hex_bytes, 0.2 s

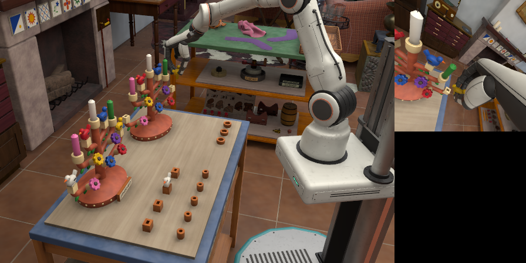R -70 654 1583, 0 100 1, -86 0 51, 13, tips 21 50 176, 33 84 178, 8 84 177, -14 61 79, -31 60 72. Base. Camera 879, 1 52 85, 100 -3 0

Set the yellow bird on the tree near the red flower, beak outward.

8688A189481B8077C3FFF800800800800800800800800800800800800800800800800800800
